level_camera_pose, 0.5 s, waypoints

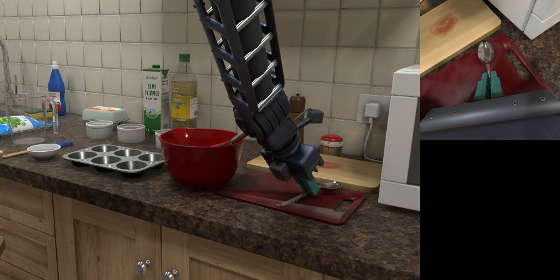R 211 284 798, 53 76 37, 58 -1 -81, 7. Camera 311, 0 23 97, 100 -2 0
R553571449553576537558499419007

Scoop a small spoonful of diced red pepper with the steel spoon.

R552572449569552550559500419007
